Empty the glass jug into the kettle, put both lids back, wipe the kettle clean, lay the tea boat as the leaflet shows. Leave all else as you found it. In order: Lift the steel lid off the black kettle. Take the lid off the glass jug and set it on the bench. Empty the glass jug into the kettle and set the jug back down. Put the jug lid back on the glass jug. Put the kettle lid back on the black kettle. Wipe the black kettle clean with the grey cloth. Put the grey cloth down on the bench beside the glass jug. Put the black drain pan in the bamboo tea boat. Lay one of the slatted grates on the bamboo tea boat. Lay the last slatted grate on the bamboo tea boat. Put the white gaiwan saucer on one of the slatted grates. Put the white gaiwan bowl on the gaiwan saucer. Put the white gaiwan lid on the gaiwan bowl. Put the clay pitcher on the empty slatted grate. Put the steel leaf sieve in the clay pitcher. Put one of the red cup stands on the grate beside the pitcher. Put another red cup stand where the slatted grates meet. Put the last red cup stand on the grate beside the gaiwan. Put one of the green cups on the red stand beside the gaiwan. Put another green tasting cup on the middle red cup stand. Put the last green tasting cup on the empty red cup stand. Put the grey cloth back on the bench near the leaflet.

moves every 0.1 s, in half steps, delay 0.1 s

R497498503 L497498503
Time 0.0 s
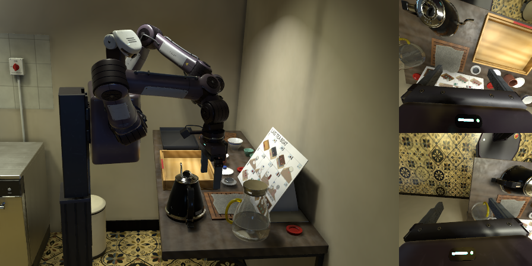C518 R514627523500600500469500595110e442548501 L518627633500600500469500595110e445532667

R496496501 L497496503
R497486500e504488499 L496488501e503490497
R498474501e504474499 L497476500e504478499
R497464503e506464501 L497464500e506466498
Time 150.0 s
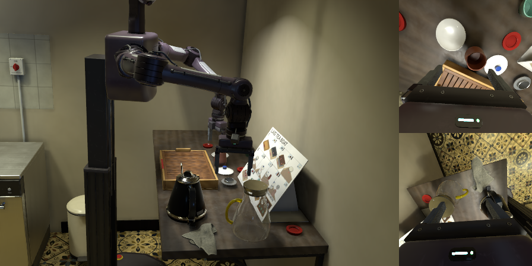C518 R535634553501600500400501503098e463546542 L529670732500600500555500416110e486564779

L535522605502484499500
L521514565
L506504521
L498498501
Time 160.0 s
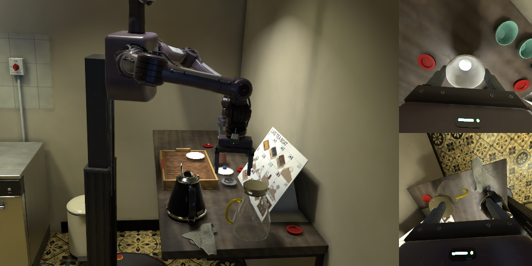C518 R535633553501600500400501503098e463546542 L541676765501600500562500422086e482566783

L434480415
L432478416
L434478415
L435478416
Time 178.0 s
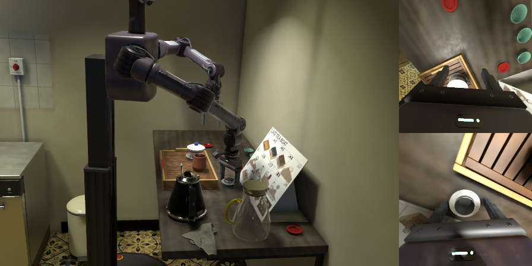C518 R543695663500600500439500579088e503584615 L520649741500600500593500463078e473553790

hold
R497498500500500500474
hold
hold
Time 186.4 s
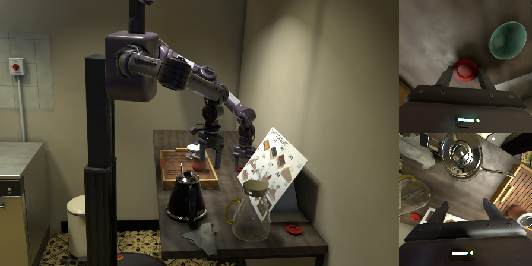C518 R516649608500600500439500579085e480550551 L563697706500600500593500463058e507582728

hold
L495498504500500500492
L495494504
L494490502
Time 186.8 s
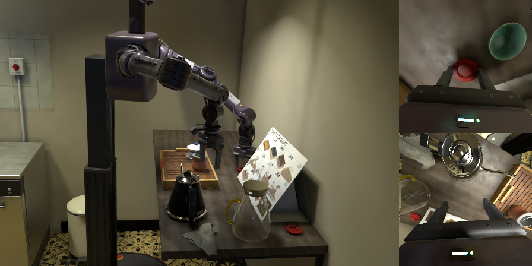C518 R516649609500600500439500579085e480550551 L563697706500600500593500463058e507582728

L494472502
L491436502
L480412501
L453416496
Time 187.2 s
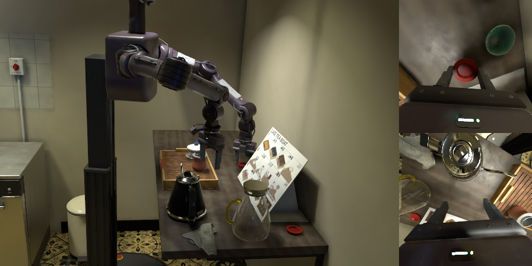C518 R517650608500600500439500579085e480550551 L563687706501600500593499463058e508576735

L431428494
L417436492
L408446491e484470554
L404452490e482472548
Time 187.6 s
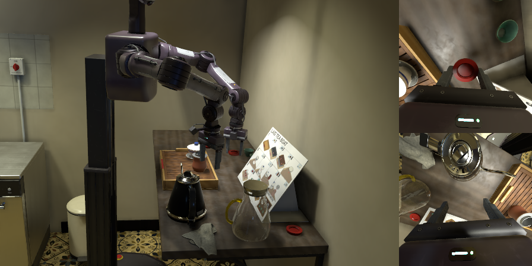C518 R516649609500600500439500579085e480550551 L547672705501600500593499463058e506566752

L404458490e483480539
L402466489e482488535
L399474486e486494524
L398480485
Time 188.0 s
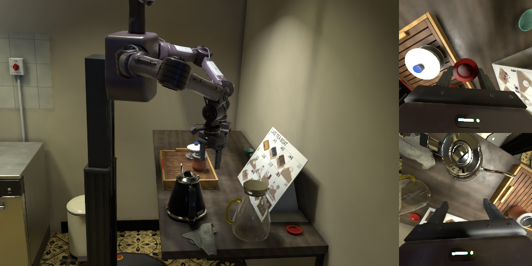C518 R516649609500600500439500579085e480550551 L526663702501600500593499463058e501561763

L398490482
L398500475
L401510469
L406520463e517528466
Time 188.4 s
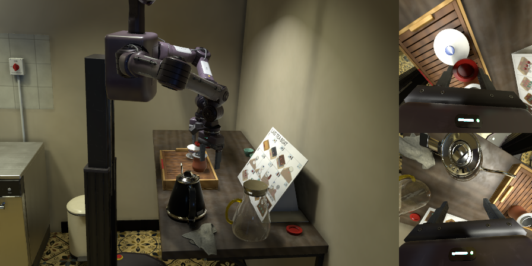C518 R516649609500600500439500579085e480550552 L504662697501600500593500463058e499563765

L413528452e523536448
L423536439e526546433
L438538429e523550417
L455540421e518550411
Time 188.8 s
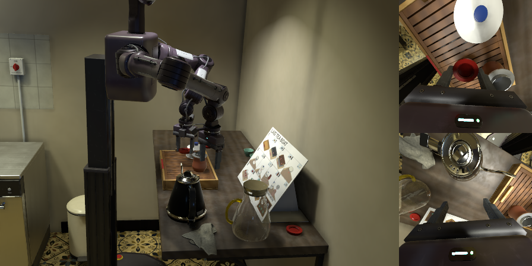C518 R516649609500600500439500579085e481550552 L487669686500600500593500463058e504571754

L468540415e511546409
L475540412e505540407
L483532424
L489516460
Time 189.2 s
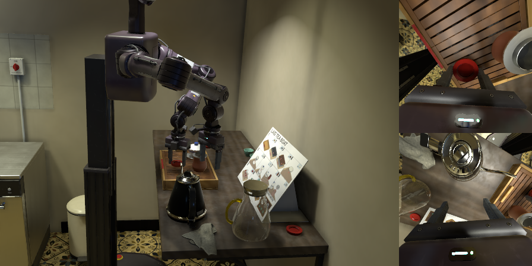C518 R516649608500600500439500579085e481550552 L480678667500600501593500463058e506581733

L495502491
hold
hold
hold
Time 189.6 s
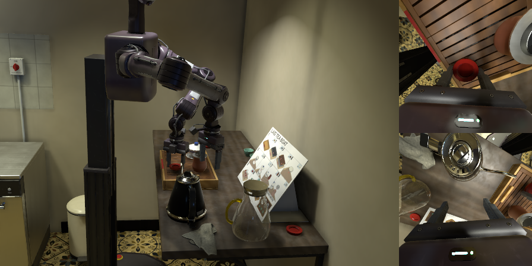C518 R516649609500600500439500579085e481550552 L479679664500600500593500463058e506584727

hold
R497498500 L500500503
R497498503
L499500506
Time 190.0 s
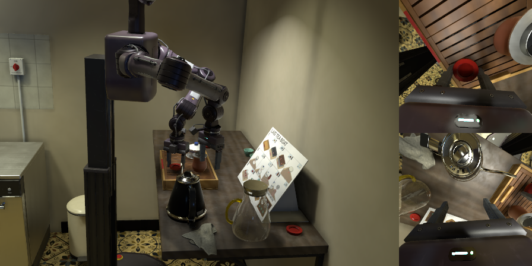C518 R516649608500600501439500579085e481550552 L480679664500600500593500463058e506584727

hold
hold
R497458503 L497514500
R496426501 L496530498
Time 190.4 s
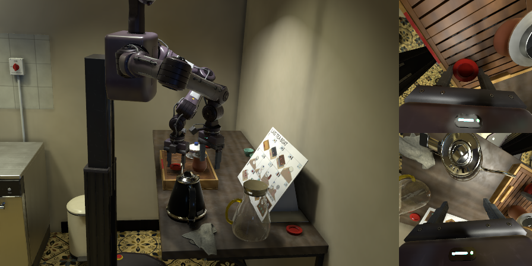C518 R516649609500600500439500579085e481550552 L480680664500600500593500463058e506584728

R497446503 L496526498
R497482503 L496514501497500500515
L498506504
hold
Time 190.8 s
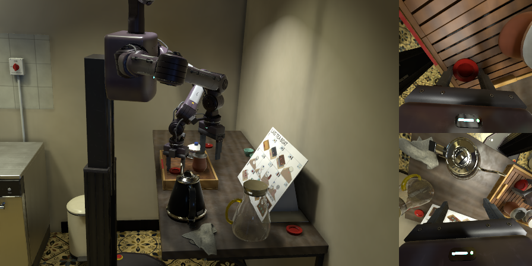C518 R516639609500600501439500579085e479547550 L479685664500600500593500463058e504586727

hold
hold
hold
L497496500
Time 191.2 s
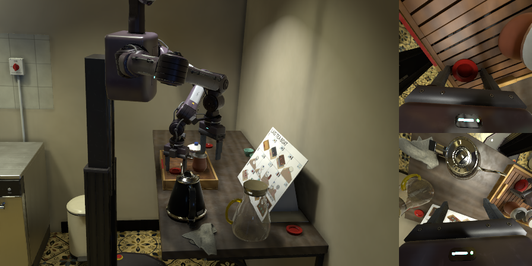C518 R516639609500600500439500579085e479547550 L480685664500600499593500463073e504586728

L498482501
L504464502
L524448501
L550440501
